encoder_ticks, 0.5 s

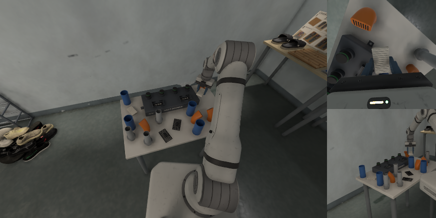R joints 7 47 83 0 50 24, 683 -82 108, 0 0 -100, -52 -86 1, 43. Torso joints 448. Base. Camera -1 154 753, 62 4 -79, 6 -100 0
2132,2588,2987,2044,2618,2322,43,448,0,0,2048

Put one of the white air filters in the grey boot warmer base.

2020,2556,3069,2049,2567,2846,33,448,0,0,2048
